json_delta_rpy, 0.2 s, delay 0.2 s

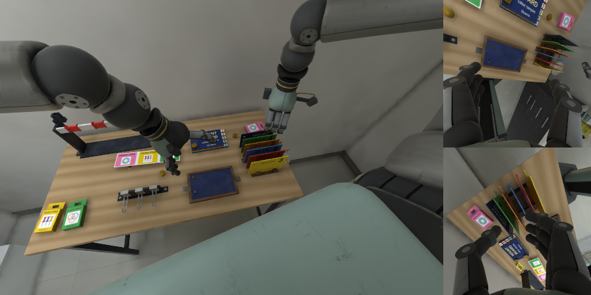R 431 -349 215, -6 3 -100, -81 58 6, 43, tips 0 -38 145, 23 22 147, 0 22 147, -23 22 147. L 399 -48 244, 5 -39 -92, 7 -92 39, 121, tips 0 70 146, 23 -69 147, 0 -69 147, -23 -69 147. Base. Head -22 55. Camera 121 -28 655, 53 -21 -82, -37 -93 0

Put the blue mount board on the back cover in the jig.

{"right": {"position": {"x": -5.3, "y": -4.5, "z": -5.3}, "rotation": {"roll": 0.3, "pitch": 0.4, "yaw": 5.0}, "grip": 0.14, "thumb": {"thumb_x": 0.0, "thumb_y": 6.2, "thumb_z": 0.1}, "index": {"index_x": 0.0, "index_y": -2.3, "index_z": 0.1}, "middle": {"middle_x": 0.0, "middle_y": -2.3, "middle_z": 0.1}, "ring": {"ring_x": 0.0, "ring_y": -2.3, "ring_z": 0.1}}, "left": {"position": {"x": 0.4, "y": -23.5, "z": -3.9}, "rotation": {"roll": -3.3, "pitch": -0.4, "yaw": 1.0}, "grip": 0.97}}
